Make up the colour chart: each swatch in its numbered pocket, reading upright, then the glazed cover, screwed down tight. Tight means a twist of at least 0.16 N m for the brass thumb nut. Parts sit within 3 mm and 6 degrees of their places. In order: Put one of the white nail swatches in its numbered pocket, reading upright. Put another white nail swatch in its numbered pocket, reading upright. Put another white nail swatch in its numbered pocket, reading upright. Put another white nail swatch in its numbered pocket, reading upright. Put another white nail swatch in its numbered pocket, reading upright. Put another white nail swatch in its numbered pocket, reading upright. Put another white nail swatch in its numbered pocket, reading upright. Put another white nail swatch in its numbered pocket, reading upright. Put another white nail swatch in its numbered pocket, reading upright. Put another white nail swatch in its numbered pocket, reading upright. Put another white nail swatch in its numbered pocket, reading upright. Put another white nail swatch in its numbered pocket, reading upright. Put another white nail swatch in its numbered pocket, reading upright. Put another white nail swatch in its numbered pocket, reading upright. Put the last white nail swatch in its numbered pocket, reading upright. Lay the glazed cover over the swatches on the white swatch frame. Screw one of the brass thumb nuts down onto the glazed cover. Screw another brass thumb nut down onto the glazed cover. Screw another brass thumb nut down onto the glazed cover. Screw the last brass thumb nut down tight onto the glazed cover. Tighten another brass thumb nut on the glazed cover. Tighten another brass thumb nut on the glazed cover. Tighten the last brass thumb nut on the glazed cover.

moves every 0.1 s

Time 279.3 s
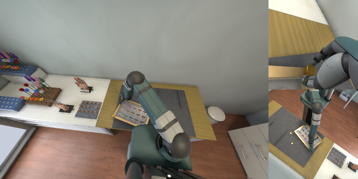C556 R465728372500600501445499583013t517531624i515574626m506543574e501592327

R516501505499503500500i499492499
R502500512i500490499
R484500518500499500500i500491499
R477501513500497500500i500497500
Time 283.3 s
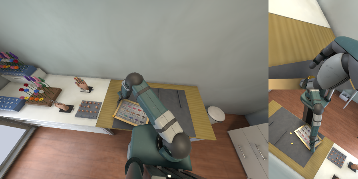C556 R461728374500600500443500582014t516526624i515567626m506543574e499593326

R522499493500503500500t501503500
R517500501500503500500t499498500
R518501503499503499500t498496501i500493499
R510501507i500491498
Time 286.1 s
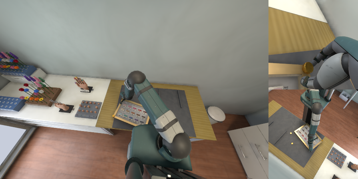C556 R468728373500600500446500584015t516528624i515573626m506543574e502592327

R509500503i500491498
Ri500497499
Ri500500501
Ri500502501
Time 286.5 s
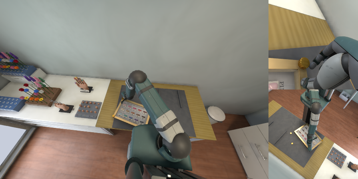C556 R470728374501600500447500585013t515526624i515566625m506543574e503592328

hold
Rt500495500i500505500
R501497500i500505500
R504493499
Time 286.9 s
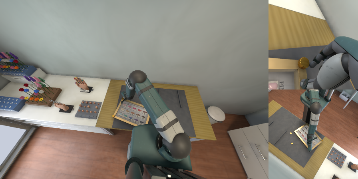C556 R470728374501600500447501585019t515523624i515570626m506543574e503592328

R516494496501501499500
R529497493502501498500
R546499489503502497500
R558500487503503496500
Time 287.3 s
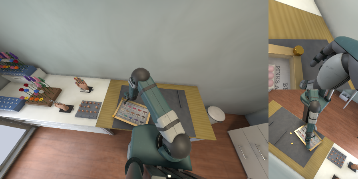C556 R481726372503600502449499586021t515521624i515572626m506543574e508588329

R565500485503503495500
R566500484503504494500
R567500484503505494500
R567500485503506494500
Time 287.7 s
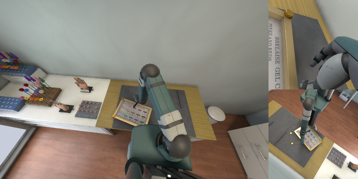C556 R504726367509599506453499588021t515521624i515572626m506543574e520586334

R567501485503507494500
R567501485502508494500
R568501485502509493500
R565502486501509493500
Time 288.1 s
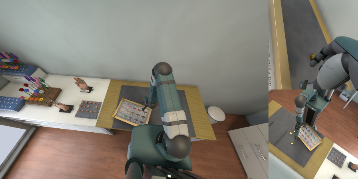C556 R534726360519598509463499593021t515521624i515572626m506543574e537586338

R555510488501508494500
R542517491500506495500
R525518495500504497500
R512515498
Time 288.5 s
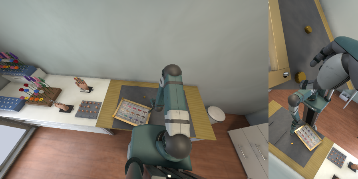C556 R551731357526596507472500596021t515521624i515572626m506543574e550592340

R505509499
hold
hold
R500500500
R500501500t500505501i500494500
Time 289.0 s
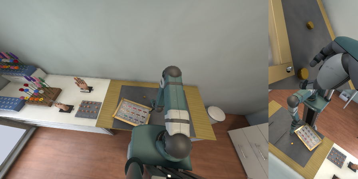C556 R553734357526596507472500596021t515521624i515572626m506543574e551595341

R500506500
R500511500t500505500i500494500
R500510500t500506500i500494500
Rt500506500i500494500
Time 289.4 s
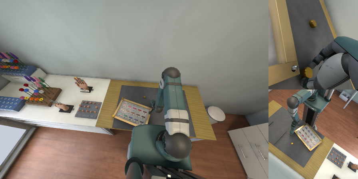C556 R553737356526596507472500596013t515527625i516566626m506543574e551598342

Rt500505500i500494500
Rt500502499i500496499
Rt501505498i501493498m500500499
R500499500t501510497i502489496m500500497
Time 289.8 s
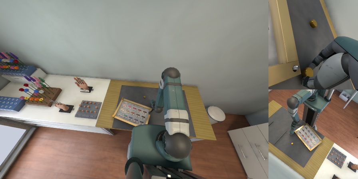C556 R553737356526596507472500596010t515528625i515563626m506543574e551599342

R499491498t501508498i501492498
R496481495500499500500t500505499i500496499m500500497
R487470485500496500500m500500497
R479465475500494500500m500500497
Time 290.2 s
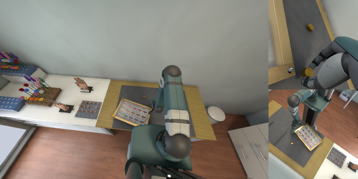C556 R550730354526596508470500595010t515529625i515563626m506543570e549592340

R478475473500493500500t501506498i501495498m500500497
R482489477500494500500t501507498i501493498m500500497
R490501487t501508498i501492498
R496505495t501509498i501491498m500500497
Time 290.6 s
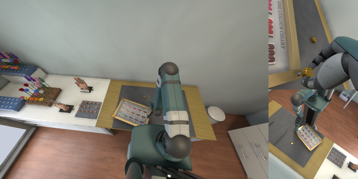C556 R544724345526596510463500593009t515529624i515563625m506544566e544587339

R499505499t501506499i501495499m500501498
Rt501505499m500501499
Rm500500501
Rt500505499m500500502
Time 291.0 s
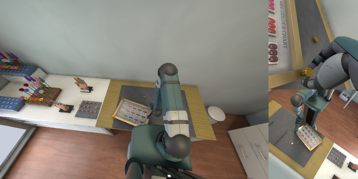C556 R543725345525596510463500593010t515529624i516563626m506544565e543589339

R500500501
R500503501
R500506502
R501507502
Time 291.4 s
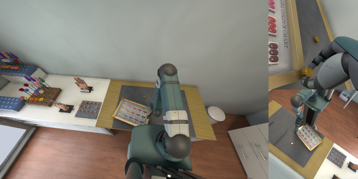C556 R543727345525596510463500593010t515529624i516563626m506544566e543590339

R501506501
hold
R500501499500501501500t501506499i500494498
R501500500499507505500t501507499i500493498m500500499
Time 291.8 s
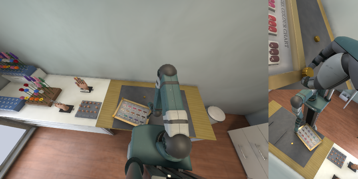C556 R543728345525596510464500593010t515529624i515563626m506544566e543591340

R502500501497514510500t501508498i501491497m500500498
R503499501496520514500t502509498i502490497
R504499501497524516500t502505499i501494499
R503500500499523515500t502504499i501495499
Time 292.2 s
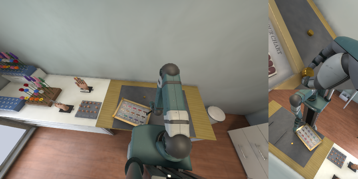C556 R544728345506600501493500600010t515529624i516563626m506544565e546589339

R503500499500519513500i500495499m500500501
R502500499500511507500m500500502
Rt501506499i500493498
Rt501504499i501494498m500500501
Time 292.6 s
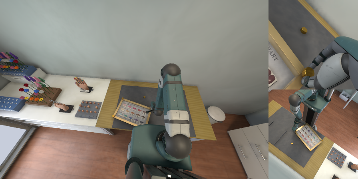C556 R544728345497600500506500600009t515529624i515564626m506544566e548590339

R500500500500500500500t501505499
Rt501506498i501492498
Rt501505499i501494499m500500499
Rt500502500i500498500m500500499
Rt500499500i500501500m500500501
Rt500497500i500503500m500500501
hold
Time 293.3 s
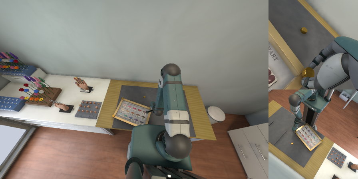C556 R544728345497600500506500600013t515527624i515566626m506544566e548590340

Ri500502500
Rm500500502
Rm500499503
Rm500499504
Rm500499504
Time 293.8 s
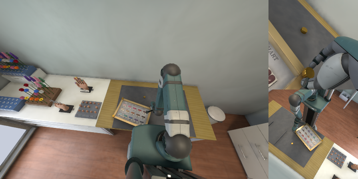C556 R544728345497600500506500600014t515526624i515567626m506543570e548590340

R501499502m500499503
R504499506500499499500m500500502
R506500511500498497500m500500502
R500500510500497498500m500501502
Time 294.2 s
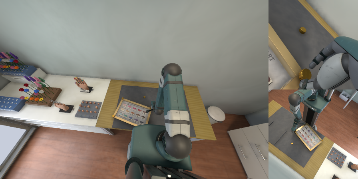C556 R545728348500600500504500600019t515521625i515567626m507542573e549589339

R491500508500496499500
R485500507500495500500t501508499
R485500506500495500500t504510499
R493500492501498500500t505513499
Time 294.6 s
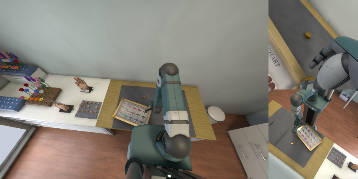C556 R540727349500600499498501600019t515521625i515567626m507543574e545588339

R503499478501501500500t503513498
R511499477500504500500t501509498
R515500487500505500500t499500500
R516501492500505500500t498496501
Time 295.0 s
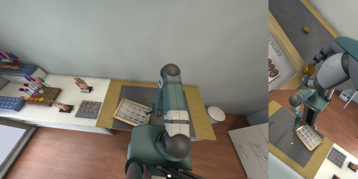C556 R545727342500600501503499600013t516531624i515574627m507543574e548590339

R515501495499505500500i500492498
R507500509499502500500t499497500i500490498
R497500524500498500500i500491498
R489500524500496500500t500499500i500496499
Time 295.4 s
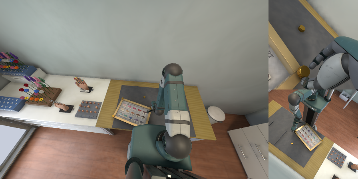C556 R546728347500600500504500600015t514524624i515565625m507543574e550589339

R486500513500495500500i500501500
R485499508501495500500
R485500505501496500500t506509499i500503501
R493500492t507513499
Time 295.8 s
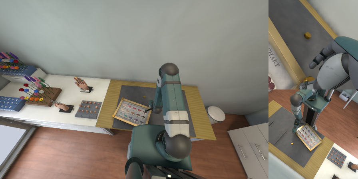C556 R540727349500600500498500600020t515520625i515567625m507543574e545588339

R503500477500501500500t505514498
R511500477500504500500t502509498
R514500487500505500500t499500500
R516501493500506500500t498496501i500496499
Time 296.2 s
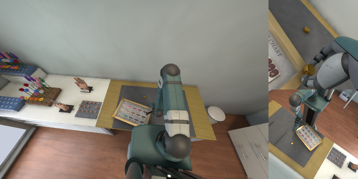C556 R544727342500600501503499600014t517530624i515574626m507543574e548590339

R516501495499505500500i500492499
R507500509499502500500i500490499
R497499524500498500500t499499500i500491499
R489500524500496500500i500497499
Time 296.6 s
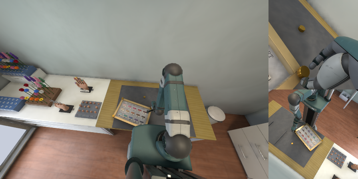C556 R546727346500600500505500600013t516527624i515565625m507543574e549589339

R486500512500495500500i500501500
R484500508501495500500i500503500
R485500505501496500500t506509499
R493500492t506512499
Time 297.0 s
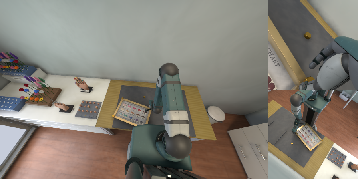C556 R540727349500600500498500600020t515520625i515567625m507543574e545589339

R503500477500501500500t504513498
R511500477500504500500t502509498
R515500488500505500500t499501500
R517500495500506500500t498497501
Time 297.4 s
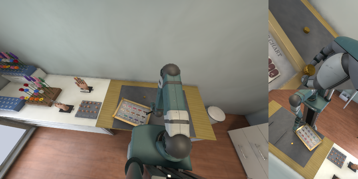C556 R544727343500600500502500600013t517531623i515573626m507543574e548590340

R518500496499506500500t498496501i500493499
R512500497i500492499
R505500500500502500500i500494499
Ri500499500
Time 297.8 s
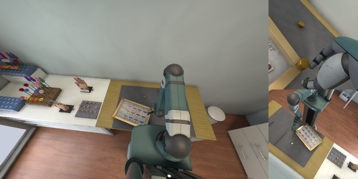C556 R548727342500600500508500600013t515527624i515566625m507543574e552590339

Rt500499500
hold
Ri500501500
R498500506500499500500
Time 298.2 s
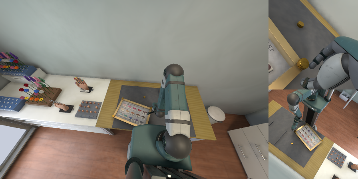C556 R548727342500600500508500600014t515526624i515567625m507543574e552590340

R494501518500497500500
R489501522500496500500
R486500515500495500500
R484500508500495500500
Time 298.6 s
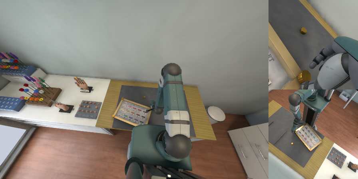C556 R544728349500600500502500600021t511519625i515567625m507543574e548589339

R483500507500495500500t505506500
R488500499t506510499
R498500483501500500500t505513499
R508500475501503500500t502511498
